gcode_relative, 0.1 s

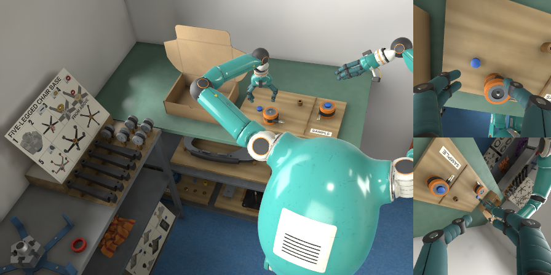R 473 82 293, -22 76 -61, -70 31 64, 36, tips 0 -27 146, 12 26 146, -12 26 147. L 427 407 104, 0 -1 -100, 28 -96 1, 75, tips 0 47 146, 12 -46 147, -12 -46 147. Base. Camera -856 -173 1431, 55 39 -74, 46 -88 -12

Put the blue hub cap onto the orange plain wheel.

T1 G91 G1 X0.0 Y0.0 Z0.0 A0.0 B0.0 C0.0 S36.7
T2 G91 G1 X2.3 Y3.2 Z-4.4 A0.0 B0.0 C0.0 S75.9
